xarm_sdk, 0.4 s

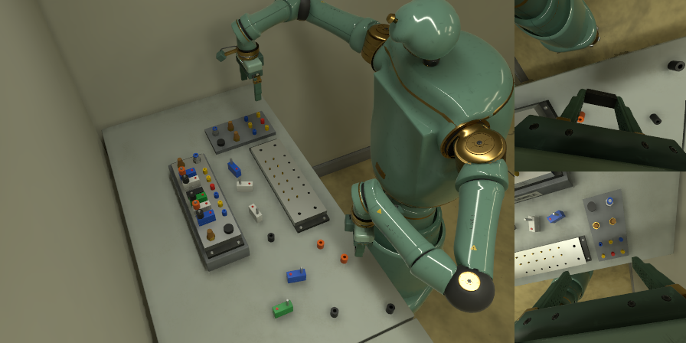R 463 -361 1032, 0 0 -100, 11 -99 0, 110. L 329 215 879, -1 1 -100, 39 92 0, 51. Camera 722 759 1920, -15 -64 -75, -96 28 -5
right.set_servo_cartesian([462.9, -361.0, 1032.1, 179.9, 0.1, 6.5])
right.set_gripper_position(850)
left.set_servo_cartesian([328.8, 215.1, 879.3, 179.8, -0.5, 157.3])
left.set_gripper_position(398)

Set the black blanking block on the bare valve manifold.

right.set_servo_cartesian([462.5, -361.0, 1032.3, 180.0, 0.0, 6.5])
left.set_servo_cartesian([359.4, 121.3, 884.7, 180.1, -0.2, 141.2])
left.set_gripper_position(320)
